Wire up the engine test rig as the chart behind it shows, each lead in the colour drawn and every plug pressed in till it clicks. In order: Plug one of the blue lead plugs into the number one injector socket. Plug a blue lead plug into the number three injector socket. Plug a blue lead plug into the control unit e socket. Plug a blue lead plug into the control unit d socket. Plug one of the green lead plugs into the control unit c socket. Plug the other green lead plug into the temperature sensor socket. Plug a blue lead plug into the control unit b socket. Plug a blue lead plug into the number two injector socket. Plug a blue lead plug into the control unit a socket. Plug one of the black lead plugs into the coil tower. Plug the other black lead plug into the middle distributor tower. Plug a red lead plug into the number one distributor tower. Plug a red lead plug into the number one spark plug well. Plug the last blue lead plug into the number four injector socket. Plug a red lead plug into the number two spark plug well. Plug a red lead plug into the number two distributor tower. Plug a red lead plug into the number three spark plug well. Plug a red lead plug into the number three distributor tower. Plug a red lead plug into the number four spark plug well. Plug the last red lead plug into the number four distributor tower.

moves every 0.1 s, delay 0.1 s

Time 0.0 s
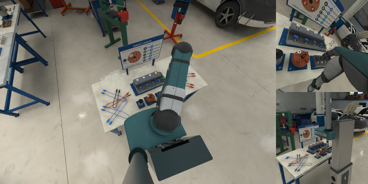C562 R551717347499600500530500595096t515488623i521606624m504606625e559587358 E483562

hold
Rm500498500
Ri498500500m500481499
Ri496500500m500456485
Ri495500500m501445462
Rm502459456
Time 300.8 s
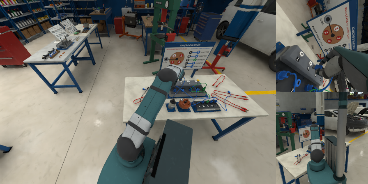C546 R609650444548587511517479596005t516533624i516561625m506546562e537570344 E435546

R502500499 B450498551
B447498553
R498500501 B452498551
B464499538
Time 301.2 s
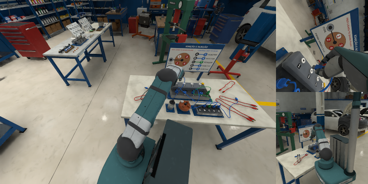C546 R608650444547587511517478596005t516533624i516561625m506546562e536570345 E435546

B480499521
R499500500
R500500500
hold
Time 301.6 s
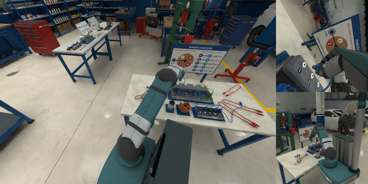C546 R608650444547587511516479596005t516533624i516561625m506546562e536570345 E435546

hold
hold
R499499500
hold
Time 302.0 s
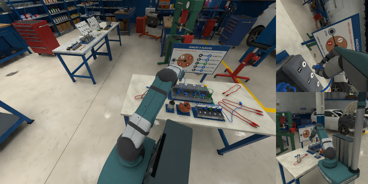C546 R609650444547587511517479596005t516533624i516561625m506546562e536570345 E435546

hold
hold
R517506487492497496500
R534513473485494492500
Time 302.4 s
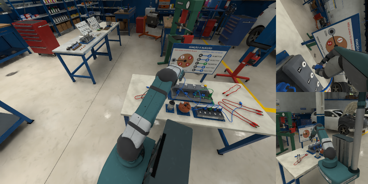C546 R609650444548587511516479596005t516533624i516561625m506546562e536570345 E435546

R541522467483493491500
R536528471484493492500t503515495i502487495
R526533478488494494500t502513496i501488496
R517533486492496497500t502516494i502485495
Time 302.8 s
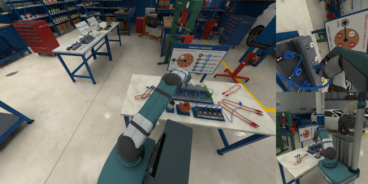C546 R624660431558582496505501600005t517533624i516561625m506546562e543575344 E435546

R510529492t502519493i503483494
R505522496498499499500t501511497i502489497
R502512498t500510497
hold
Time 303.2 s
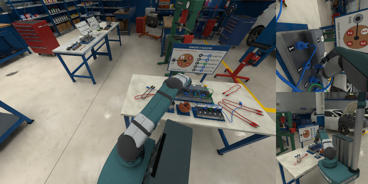C546 R628671428560580493503507600005t518534624i516561625m506546562e547583345 E435546

hold
hold
hold
hold
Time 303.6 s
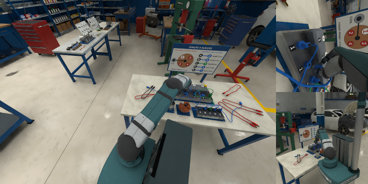C546 R628671428560580493503507600005t518534624i516561625m506546562e547583345 E435546

hold
hold
hold
R500501500501501500500
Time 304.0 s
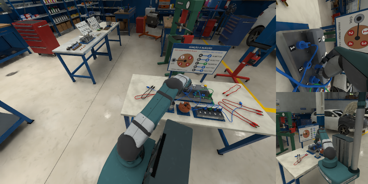C546 R628671428560580493503506600005t518534624i516561625m506546562e547583345 E435546

R500505500502502500500
R500509500504503500500
R500509500503502500500
R500506500
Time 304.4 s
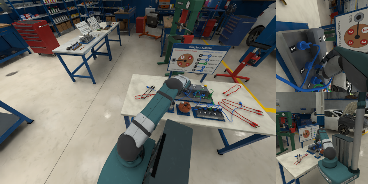C546 R628674428559580495506502600005t518534624i516561625m506546562e547585345 E435546

R500505500t499511497
R500504500
R499504500
R500504500
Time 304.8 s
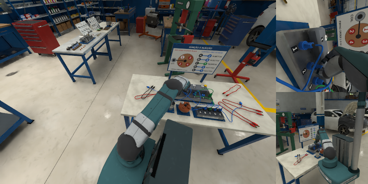C546 R628676428559580495505502600005t517534624i516561625m506546562e548586345 E435546

R501503501498500502500
R501502501496500504500
R501502500500502503500t500513496i502485495
R500503498505503500500t501516494i503482493
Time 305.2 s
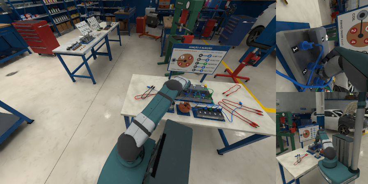C546 R628676428557582492506505600005t516534624i516562625m506546562e548587346 E435546

R498503497505500495500t501519493i503480492
R496504498502496492500t502521492i504478491
R497504500497494494500t502523490i504475489
R498504501493494497500t503524490i505474489
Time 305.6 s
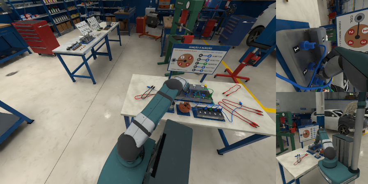C546 R628677428563578497503501600004t517535624i518561626m506546562e548585345 E435546

R500504501494497501500t502524490i503473488
R499505500498500502500t500523490
R500504500
R500504500500501501500
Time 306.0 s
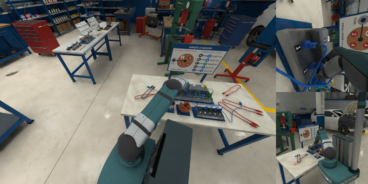C546 R628677428562578495501505600004t517535624i515561625m506546562e548586346 E435546

hold
hold
R500504499t502526489i505472487
R499507498t503528488i506470486
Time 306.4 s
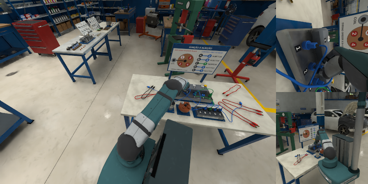C546 R628677428562578495502505600004t516535623i515561625m506546562e548587346 E435546

R499509498i506470485
R499511499
R499512499
R499513498
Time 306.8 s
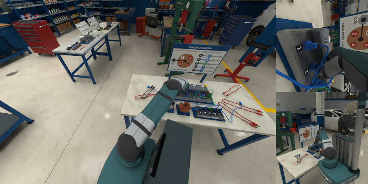C546 R628678429562578496502504600003t516535623i515561625m506546562e548587346 E435546

R499515498
R499517498t503529487i506470486
hold
hold
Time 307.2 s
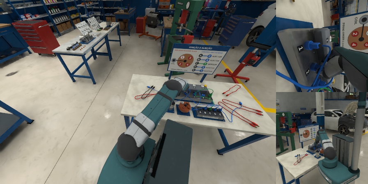C546 R628679429563578496502503600003t515535623i515561625m506546562e548588347 E435546

R500507499499500501500t502522491i504477490
R500501500500500500500t501508498i501492498
R500500500t500499500i500501500
Rt500497500i500503500
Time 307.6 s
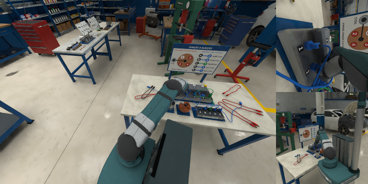C546 R628679428563578496502503600005t515534624i515562625m506546562e548587346 E435546

Rt500496500i500503500
hold
R499497500
R497492500t500497500m500499505
